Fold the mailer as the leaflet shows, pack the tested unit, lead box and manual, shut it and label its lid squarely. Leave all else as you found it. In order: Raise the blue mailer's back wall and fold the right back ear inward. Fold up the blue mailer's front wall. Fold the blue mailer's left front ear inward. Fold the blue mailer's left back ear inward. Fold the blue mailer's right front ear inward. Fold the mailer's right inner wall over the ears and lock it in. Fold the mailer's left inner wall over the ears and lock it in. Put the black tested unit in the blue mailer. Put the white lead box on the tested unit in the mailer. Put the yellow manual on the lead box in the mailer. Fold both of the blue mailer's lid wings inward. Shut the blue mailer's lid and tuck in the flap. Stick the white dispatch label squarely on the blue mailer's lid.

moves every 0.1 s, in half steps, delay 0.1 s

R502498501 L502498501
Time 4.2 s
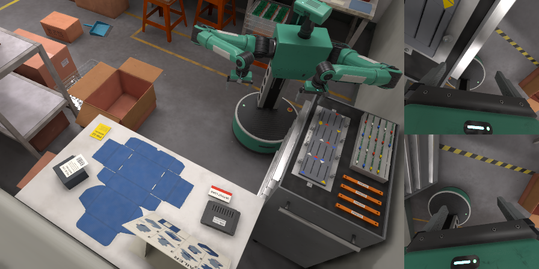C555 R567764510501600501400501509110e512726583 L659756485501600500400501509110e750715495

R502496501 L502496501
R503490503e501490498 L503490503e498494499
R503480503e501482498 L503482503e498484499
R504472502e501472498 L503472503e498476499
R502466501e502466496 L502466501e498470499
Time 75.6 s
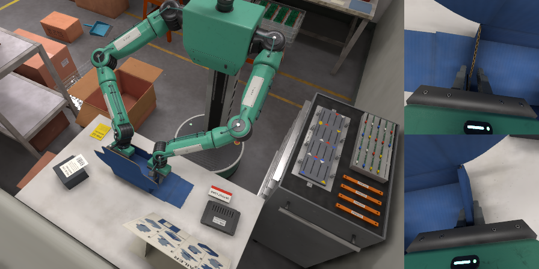C555 R412808411482592466413501548009e392716507 L460804389486596477414500550025e554718410

L517414492504498500500e526456472
L538444476507498503500e547474473
L559474459507498508500e569490475
L572496449508500510500e587498478
L581508445509500513500e592506483
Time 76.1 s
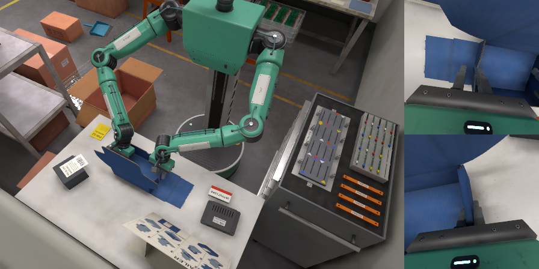C555 R412808411482592466413501548009e392715507 L467786384485597481412496548025e565708403

L581512445511500514500e593510490
L581516449511502514475e589514497
L584522451512500517500e587516503
L582526456512500517500e583516507
L576532460512500517500
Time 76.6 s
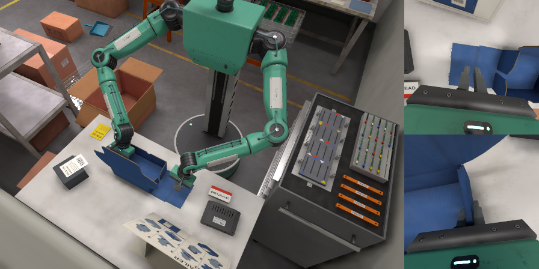C555 R412808411482592466413501548009e392715507 L488789370472596491414480547000e590711400

L555548471509500515500
L526572486506500511500
R504516502499500502500 L505568498504500506500
L499536502
hold
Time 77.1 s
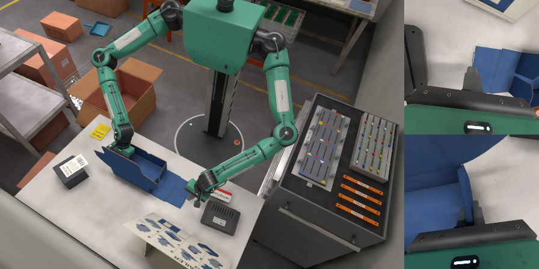C555 R412808411482592466412501548009e392715507 L500803364461592498417466545000e599719404

L502498501500500500500
hold
hold
R502516501494500493500
R501516503491500485500
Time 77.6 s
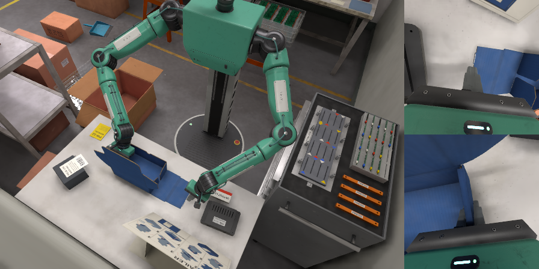C555 R412808411482592466412501548009e392715507 L500804364461592498418466545000e599720405

R500514504489500482500
R500514504489500482500 L497498501499500502500
R500514504492500488500 L489494504496498509500
L483488508492494516500
L482484509493492521500
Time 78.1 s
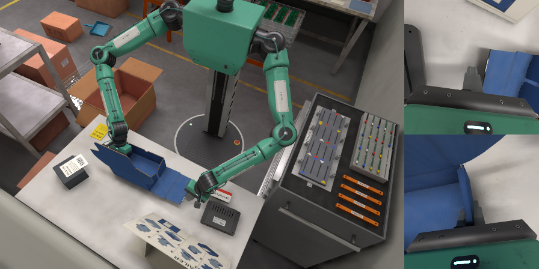C555 R412808410495591459414517547009e390716513 L499804364459591497418464545000e600720405

L481482509493492521500e520504505
R503514503503500508500 L481478509497494516500
R504514502508500517500e513504471 L479474512501498512500
R504516502510500522500e517504464 L476470513505500509500
R504516502509500519500 L475470515505500509540
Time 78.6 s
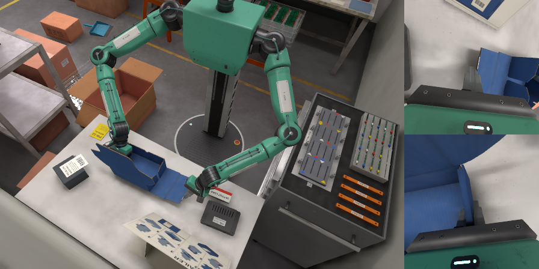C555 R412808410490592462413510548009e391715510 L495799366445583490422454542000e605721406

R504514502506500511500 L467462518507500514540
L459460523510500520540
R501514503 L450470528512500521540
L446484532510500520533
L440500534510500520500
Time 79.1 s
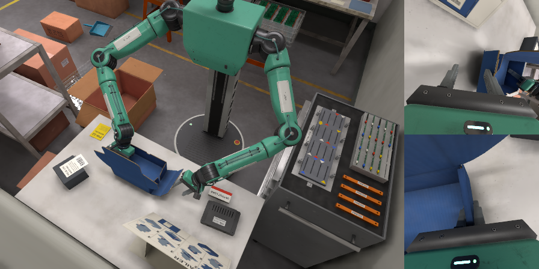C555 R412808410482592466412500548009e392715507 L486789371434575496429440538068e605722406

L444502531509500519500e469530514
L449502529506498516500e469522510
L450498528501498512500
L450500528500498509500
L453500527501498507495
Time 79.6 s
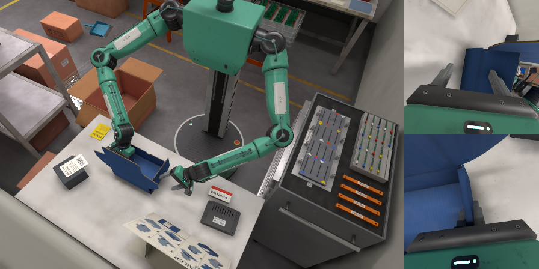C555 R412808410482592466412501548009e392715507 L473789378424565500439428533080e598729409

L453500525501498503500
L453502525498500499495
L451498526497500497500
L454498527495500491500
L467500520491500482500e453476487
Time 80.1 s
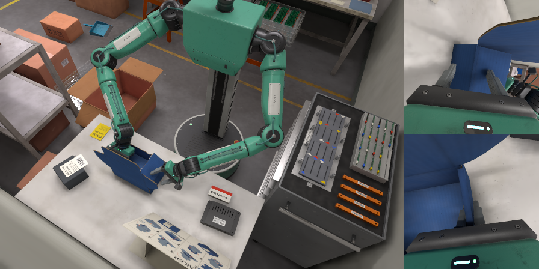C555 R412808410483592466412501548009e392715507 L459790385422563499440426532069e589731411

L484506510486500474491
L494510504484500468500
L497510503482500467500
R504514502499500502500 L497510503482502467500
L497510503484500468495
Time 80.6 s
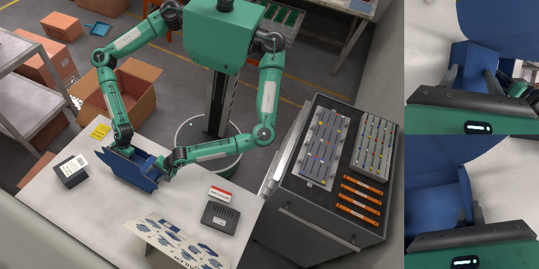C555 R412808410482592466412500548009e392715507 L455791388438578490426446540060e578725408

L499512502485500466500
L499514502483500466500e439476503
L499514502482500467500e438476505
L500514500484500468500
L503514499484500468500
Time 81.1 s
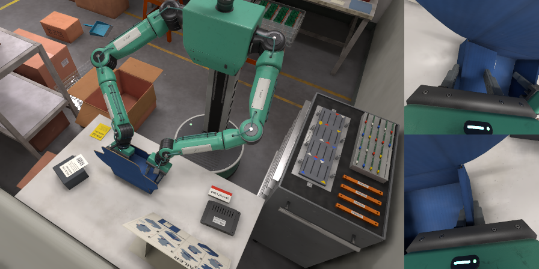C555 R412808410482592466412501548009e392715507 L454794388463590477414477546055e564719407

L505516498484500468500
L508528497490500480500
L513542495495500491481
L517552492
L517550492
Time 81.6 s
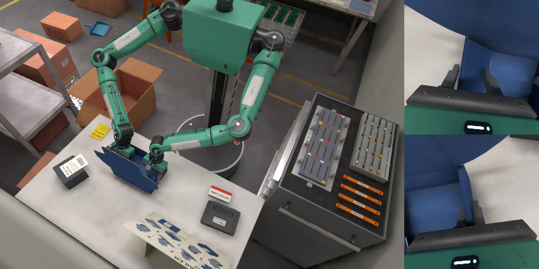C555 R412808410482592466412501548009e392715507 L455799388482593467412499548054e553719411

L515538496
L515510491500500500488e506498496
L517498492
R503514503 L518498491
hold
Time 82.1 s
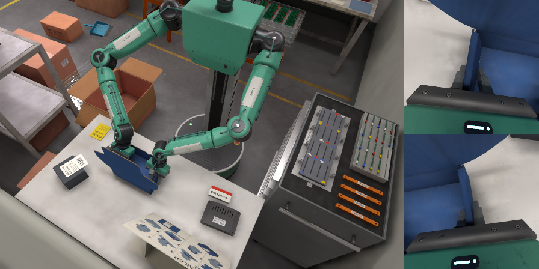C555 R412808410482592466412501548009e392715506 L458807386481593468412498548027e555721412

hold
L510498493499498497490
L510498493499498497490
L509500495497500497490
L507500494498500495490
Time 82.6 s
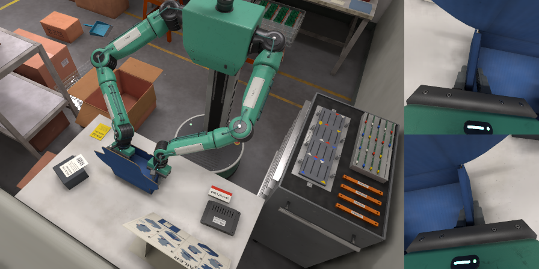C555 R413808410483592466412501548009e392715506 L458806386480593468412498548021e556721411

L507500494498500495490
L506500496497498497491
L505500498497500497491
L503500497497500497492
L503506499497500497493
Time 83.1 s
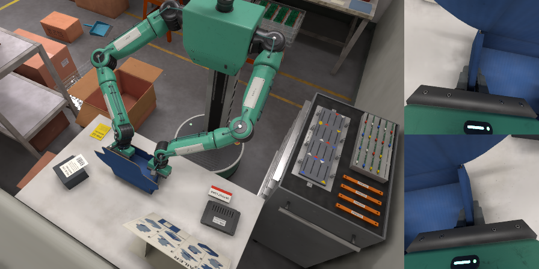C555 R413808410482592466412501548009e392715506 L459807385481593468412498548014e556721411

L503514499499500497493
L503524499499500497494
L503532499
L502540501
L502548501
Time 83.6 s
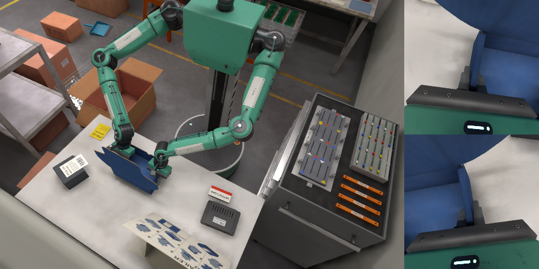C555 R413808410482592466413501548009e393715506 L459807385481593468412499548010e555721412

L502552501499498497496
L502546501501498498500
L500542500500498500510
L500542500500498500506
hold
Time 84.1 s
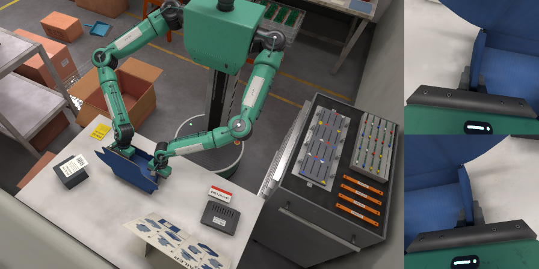C555 R412808410482592466413500549009e393715506 L459808385482593468412500548017e554722413

hold
L499534497493498501500
hold
hold
R500508500499500502531 L498522495493498501525
R501496498 L499510493493500501500
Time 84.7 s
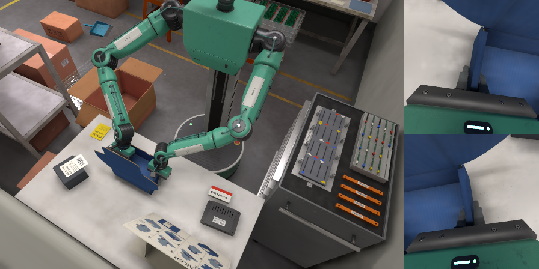C555 R412808410482592466413500549009e393715506 L459809386482594470412499548016e554723413

R501464498 L497498492
R503426499 L499482493e501486494
R505404503 L501448498e506470483
R507406510502500501500 L503416503e514460475
R512422521509500495500 L505404504e516456474
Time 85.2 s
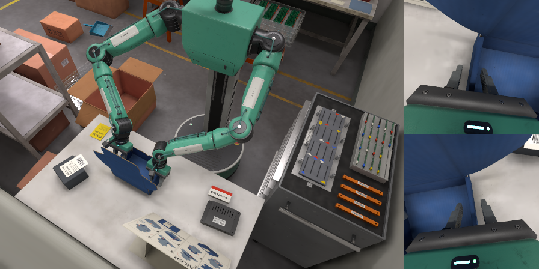C555 R412793410481592466413500548040e389710508 L459802384482593468412500548041e556719410

R517440530518500491500 L504410506500500500500e510458478
R519456540524500487500 L511428514509500495500
R520464542526500486500 L518442528518500491500
R517478530518500491500 L527452537524500487500
R508490512 L529460542526500486500
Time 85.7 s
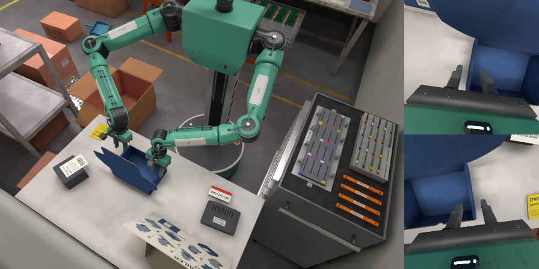C555 R416780418490598481412500548040e386701511 L461783387485595473412500548041e560709404

L521476527518500491500
hold
hold
L501500503
hold
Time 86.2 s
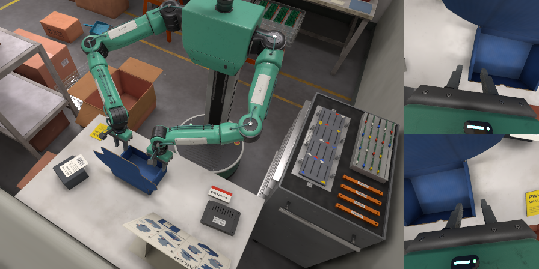C555 R416779419491598484412500548040e385701511 L464778393492599485412500548041e561707403

R504498502
L504500502
R504498502 L505500503
hold
hold
hold
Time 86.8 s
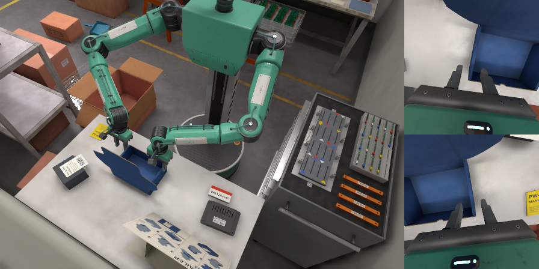C555 R417779419491598484412500548040e385701511 L465778393492599485412500548041e561707403

R520500542e491494520 L539484516
R539500582 L579470530e573484476
R549498600 L600462537e591478474
R546496592 L593464536
R527500556 L558478522
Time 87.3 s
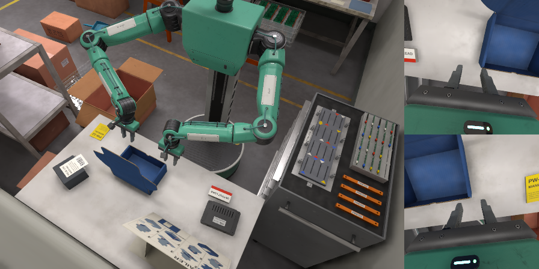C555 R424779435491598484412500548040e382699519 L480772399491598484412500548041e574704399

R509502519
hold
hold
L504496502
hold
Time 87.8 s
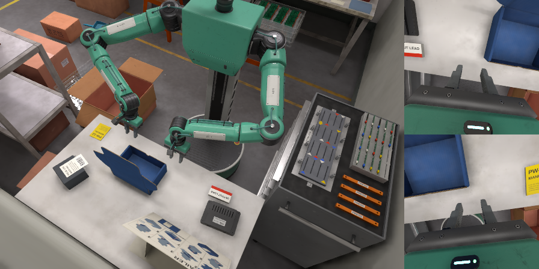C555 R426780440491598484412500548040e381700523 L484771400492599485412500548041e581703398

R504496502 L505496503
R502496501 L504496502
R502496501
hold
L504498502
hold
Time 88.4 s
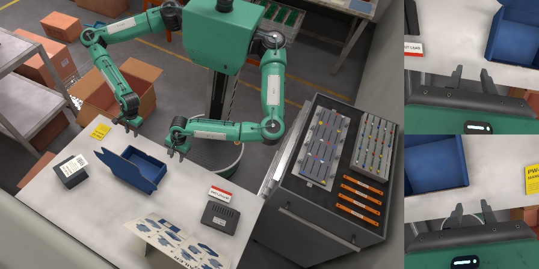C555 R426779440491598484412500548040e381699523 L485770401492599485412500548041e581703398

B501500500
B508502500
B519506500
B531510500
B540513500
B546515500
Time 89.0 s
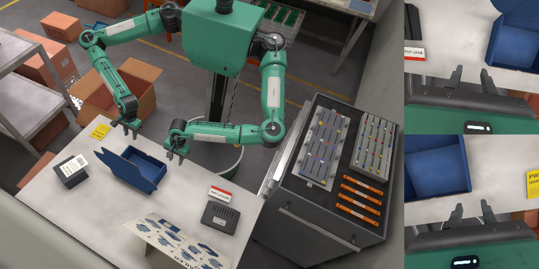C555 R425779433491598484412500548040e380700516 L484769394492598484412500548041e580703391

B548516500
B546515500
B541513500
B533511500
B522508501
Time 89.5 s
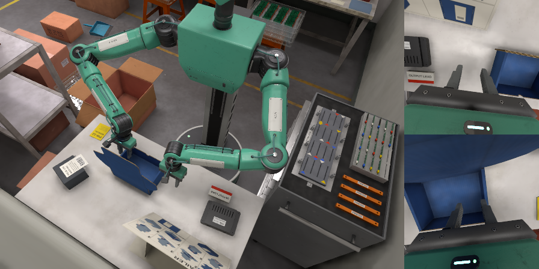C555 R422779407491598484412500548040e377699491 L481770367492599485412500548041e577703365

B511504501
hold
hold
hold
hold
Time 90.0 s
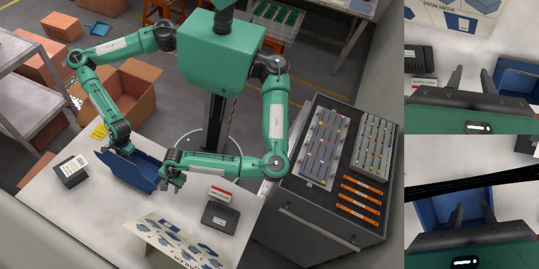C555 R422779401491598484412500548040e377699484 L481769362492598485412500548041e577702359

hold
hold
hold
hold
hold
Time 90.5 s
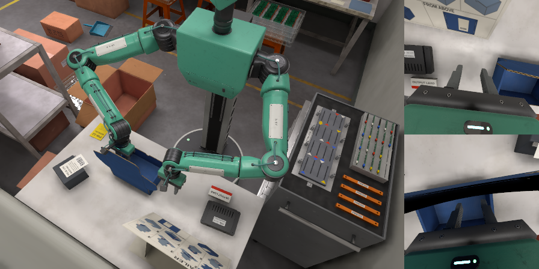C555 R422779401491598484412500548040e377699484 L481770361492599485412500548041e577703359

R544500481503498499500 L541512488503498499500
R584502462506496496500 L578524474
R607502450509496495500 L599530466505496498500
R606502452511498496500e548520401 L598528468505496498500e580502504
R600504456508496497500e552518403 L592528472505496498500e575498508
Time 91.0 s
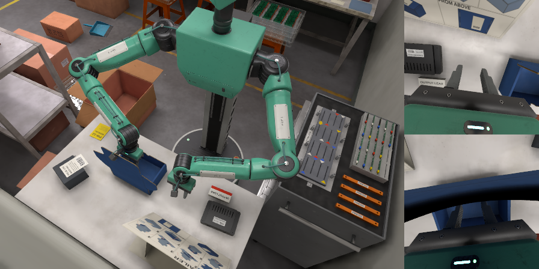C555 R436780394494599488411500546040e382704471 L493774357493599487411500546041e589704359

R597502457508496497500e557518410 L591528474503496497500e577498509
R599502458509496495500e562520414 L592528472503496497500e575500515
R601502454507496494500e569520417 L593528470505496498500e572500516
R601506454507496494500e574520422 L593530470505496498500e569498518
R596512454506496496500e578520426 L592530472505496498500
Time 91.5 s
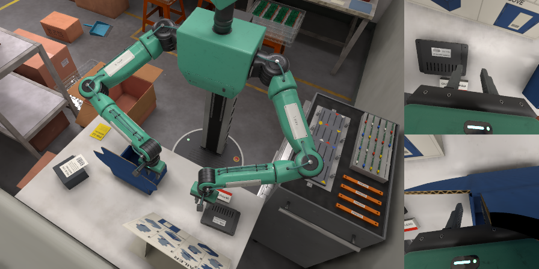C555 R462781382498600496410500543040e397708448 L518782349495599491410500543041e611703362

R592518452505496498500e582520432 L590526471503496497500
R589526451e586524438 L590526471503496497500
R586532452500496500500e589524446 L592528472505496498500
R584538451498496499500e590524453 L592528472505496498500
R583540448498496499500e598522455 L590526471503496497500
